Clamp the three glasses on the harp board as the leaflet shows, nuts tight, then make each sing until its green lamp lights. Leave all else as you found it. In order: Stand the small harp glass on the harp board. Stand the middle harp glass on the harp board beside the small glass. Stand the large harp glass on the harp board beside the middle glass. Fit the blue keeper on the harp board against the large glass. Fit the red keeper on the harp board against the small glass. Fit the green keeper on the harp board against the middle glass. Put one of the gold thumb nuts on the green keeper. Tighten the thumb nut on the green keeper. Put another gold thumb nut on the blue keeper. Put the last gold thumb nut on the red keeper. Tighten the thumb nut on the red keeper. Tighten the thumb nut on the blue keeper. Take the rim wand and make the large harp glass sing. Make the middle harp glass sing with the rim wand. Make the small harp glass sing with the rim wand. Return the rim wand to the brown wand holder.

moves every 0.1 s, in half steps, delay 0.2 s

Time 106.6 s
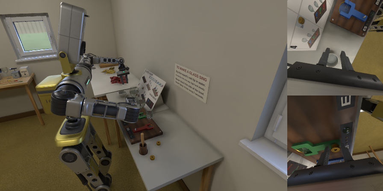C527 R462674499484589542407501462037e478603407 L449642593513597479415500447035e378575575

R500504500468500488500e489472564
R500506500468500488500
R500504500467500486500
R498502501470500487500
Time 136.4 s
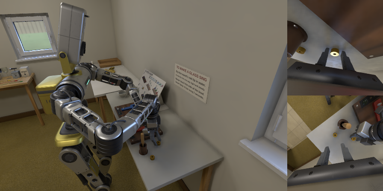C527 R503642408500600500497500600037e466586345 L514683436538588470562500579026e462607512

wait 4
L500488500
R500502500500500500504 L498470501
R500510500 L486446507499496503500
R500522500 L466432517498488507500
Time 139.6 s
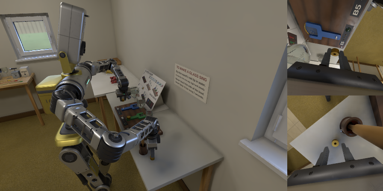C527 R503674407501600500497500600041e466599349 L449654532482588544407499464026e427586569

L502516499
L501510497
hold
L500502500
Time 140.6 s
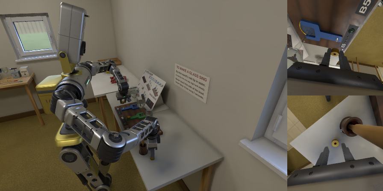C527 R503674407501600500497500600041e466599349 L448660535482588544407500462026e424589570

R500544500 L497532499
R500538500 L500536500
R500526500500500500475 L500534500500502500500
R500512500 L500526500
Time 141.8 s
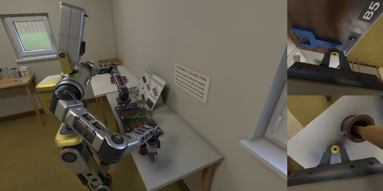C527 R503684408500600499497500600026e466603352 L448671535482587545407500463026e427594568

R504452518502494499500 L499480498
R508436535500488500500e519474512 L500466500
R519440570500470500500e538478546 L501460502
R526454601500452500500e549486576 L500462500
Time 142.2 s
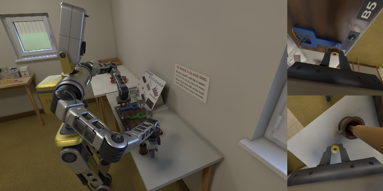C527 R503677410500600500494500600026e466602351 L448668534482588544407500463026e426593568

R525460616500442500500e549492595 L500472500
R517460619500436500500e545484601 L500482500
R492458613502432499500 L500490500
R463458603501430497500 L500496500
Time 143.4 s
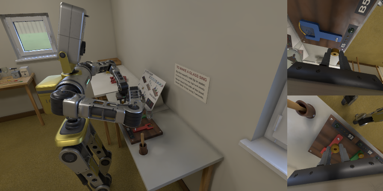C527 R479656462500600500404500529026e482594389 L448660535482588545407500463026e424589570

R500516500
R502510499
hold
hold
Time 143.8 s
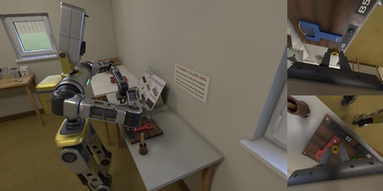C527 R476661463500600500404500528026e481597391 L448660534482588545407500463026e424589570

hold
R500506500 L500504500
R500512500 L500512500
R500522500 L500524500
R502530499 L500532500
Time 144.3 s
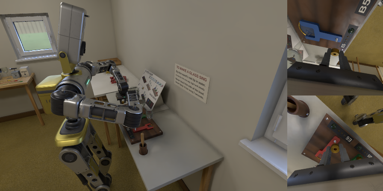C527 R476662463500600500404500528026e481597391 L448661535482588545407500463026e424589570

R500534500 L500534500500498500500
R500534500 L500534500e512508492
R500526500 L500528500
R500518500 L502518499
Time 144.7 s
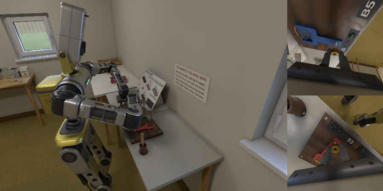C527 R477669463500600500404500528026e480600392 L448668534482588544407500462026e425592569

R500514500 L500514500
R500512500 L500510500
R500506500 L500510500
hold
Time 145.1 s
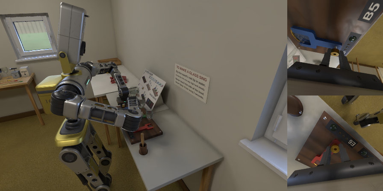C527 R477673463501600500404500528026e479603392 L448671535482587545407500462026e427593568

R500500500499500503500
hold
hold
R500502500 L500502500
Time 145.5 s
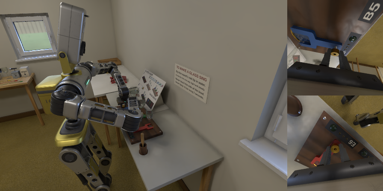C527 R477673463500600500404500528026e479603392 L448671535481587545407500462026e427593568

R500504500 L500494500
R500506500 L500478500
R500506500500504500500 L499464498
R500504500500524500500 L500462500
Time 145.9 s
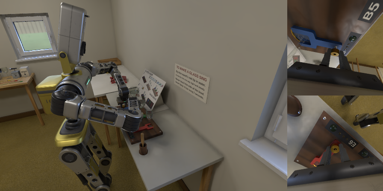C527 R477674463499600500404499528026e479603392 L448670535482588544407500462026e427593568

R500502500500550500500 L500464500
R499502498500574500500 L500472500
R499502498500590500500e492516496 L500482500
R499502498500598500500 L500490500
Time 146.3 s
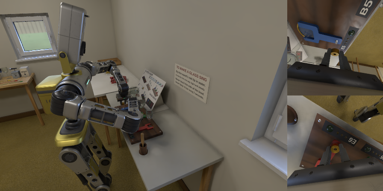C527 R477674463500600500414500551026e478605392 L448663534482588544407500462026e425590569

R499502498500600500500 L500494500
R499502498500600500500 L500496500
R501502497498598501500e489522498
R501502497498598501500
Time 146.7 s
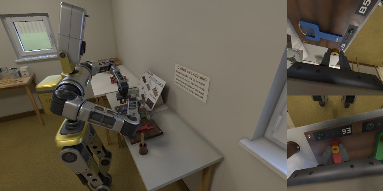C527 R476674463500600500468500595026e476609391 L448661535482588544407500462026e425589570

R501502497500600500500
R501502497500600500500e487524498
R501502497498600501500
R499502496498600501500
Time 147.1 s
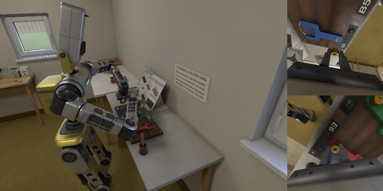C527 R476674463500600501539500592026e473615391 L448660535482588544407500462026e425588570

R499502496498596501500
R499502496498582501500e485520501
R499502496498564501500
R499502496498538501500
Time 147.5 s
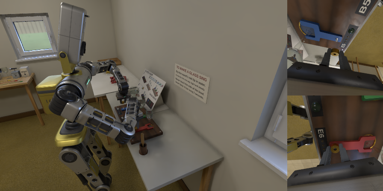C527 R477675463500600500589500545026e470620391 L448660535482588544407500462026e425589570

hold
hold
hold
R499504496498494501510 L499504498
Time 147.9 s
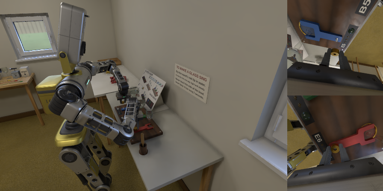C527 R477675463500600500597500523026e468622391 L448660535482588544407500462026e425589570

R499504496498482501500 L499512498
R499504496498444501500 L498522501
R501500502500408500500e521472499 L498532501
R501500502500390500500 L500536500
R502500499500388500500 L500534500
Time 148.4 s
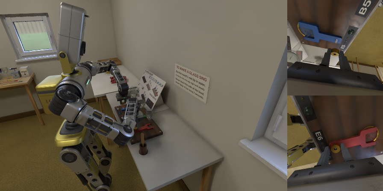C527 R476675462500600500592500540036e469621391 L448663534482588544407500462026e425590569

R500500500501388502500 L500526500
R500500500501388502500e520466501 L500520500
R500500500500388500500 L500514500
R502500499500388500500 L500510500
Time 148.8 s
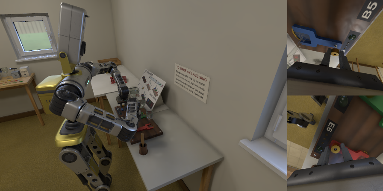C527 R476675463500600500534500594036e473615391 L447670534482588544407500462026e426593568

R498500501500388500500
R501500502500388500500 L500510500
R501500502501386502500e513470506
R503500501500386500500
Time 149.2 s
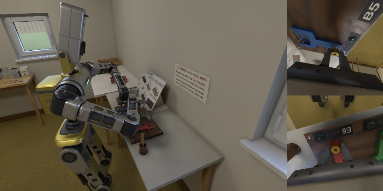C527 R476675462500600500454500589036e476609391 L448671535482587545407500462026e427593568

R503500501500388500500 L500510500497502499500
R498500501500388500500
R500500500500388500500
R500500500500388500500e510474509
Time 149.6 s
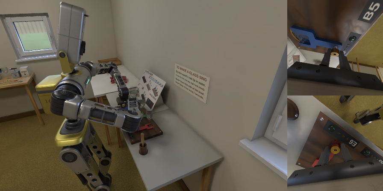C527 R477675463500600500403500526036e479603393 L448671535482587545407500462026e427593568

R501500502500388500500
R501498502500388500500
R503500501500386500500
R502500499500386500500
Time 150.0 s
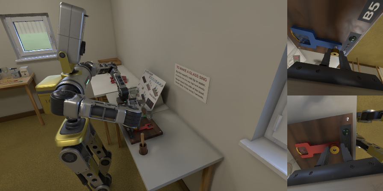C527 R476675463500600500415500447036e481599394 L448671535482587545407500463026e427593568

R503500501500388500500e505480509
R500500500500396500500
R501500502500434500500
R500500500500474500500
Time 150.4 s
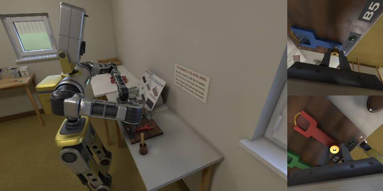C527 R477675462500600500482500402036e482595395 L448671535482587545407500463026e427593568

hold
hold
R500500500500506500479 L499502503
R500500500500518500500 L499504503
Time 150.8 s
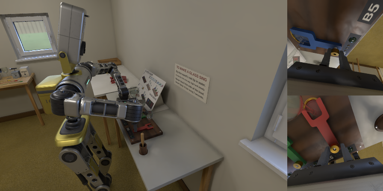C527 R477675463500600500512500401036e482594396 L448672534482588544407500463026e427594568

R500502500500554500500 L499506503
R500502500498592501500e497510499 L499508503503500501511
R500500500498610501500
R501498502500612500500 L500502500500500500500
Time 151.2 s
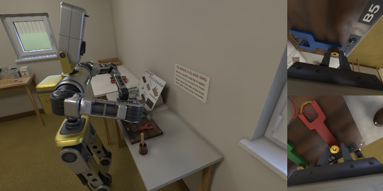C527 R477675463500600500494500400036e482595395 L448673534483588544407500463026e427594568

R499500498500612500500 L500500500493500498500
R499500498500612500500 L499500498485502495500
R499500498498612501500e494516496 L500504500478502491500
R499500498498612501500 L500506500471504489500
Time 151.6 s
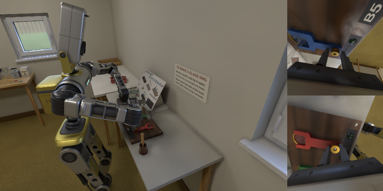C527 R477675463500600500423500436027e481598394 L448674535482588543407500463037e426594568

R499500498500614500500 L500504500469504490500
R499500498500614500500 L499504498468506488500
R499500498499612503500e492522495 L499504498468506488500
R499500498501612502500 L500504500468504488500
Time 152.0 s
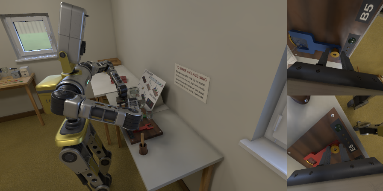C527 R477675463500600500401500513027e479603393 L448675535490596526406499465037e415590573

R499500498500612500500 L502502499473504491500
R499500498498614501500e490522495 L502500499483502493500
R499500498501614502500 L500500500492496496500
R499500498500612500500 L500500500497488499500
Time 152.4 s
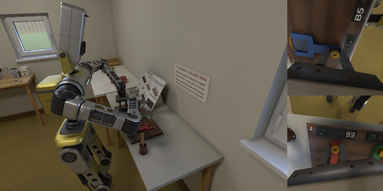C527 R477675463500600500442500582027e477608392 L448675534498600504405500469037e403585576

R499500498500612500500 L499500498500476500500
R499500498501612502500e486524497 L500500500500468500478
R499500498501612502500 L500500500500482500500
R499500498500614500500 L500500500500508500500
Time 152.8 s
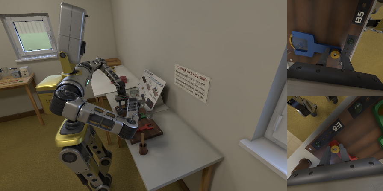C527 R477675463500600500521500598027e474614391 L448675534500600500408500461037e401585576

R499498498498614501500 L500500500500550500500
R499498498500604500510e482526502 L500500500500586500500
R499498498500560500509 L500500500500602500500
R498500501500508500500 L500500500500606500500
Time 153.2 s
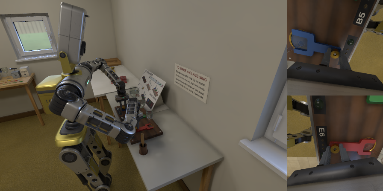C527 R477675463500600500586500550027e470620391 L448675534500600500406500467026e401585576

R501500502500452500500 L502500499500606500500
R501500502500410500500 L502500499500606500500e504496501
R500502500500390500500 L502500499500606500500
R500500500500386500500e522466501 L504500499500606500500
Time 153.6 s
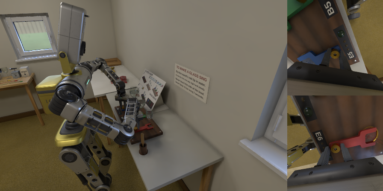C527 R476675463500600500592500540036e469621391 L447675534500600500409500541026e401585576

R500500500500388500500 L504500499500606500500
R502500499500388500500 L504500499500608500500
R501500497500388500500 L504500499500608500500
R499500498500388500500e517470505 L505500496500598500510
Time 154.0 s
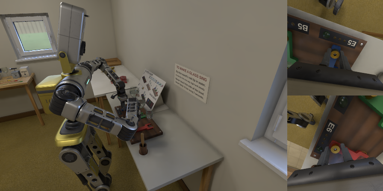C527 R476675463500600500534500594036e474614391 L447676535500600500464500593026e401584576

R500500500500388500500 L505500496499558498500
R501500502500388500500 L500500500500508500500
R500500500500388500500 L498500501500454500500
R500500500500386500500e512472509 L500500500500414500500e504496501
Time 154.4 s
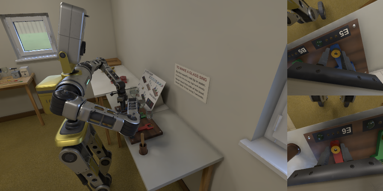C527 R477675463500600500454500589036e477608391 L448675534500600500527500596036e402584576

R500500500500386500500 L500500500500396500500
R500500500500388500500 L500500500500394500500
R500500500500388500500 L498500501500394500500
R500498500500388500500 L500500500500394500500
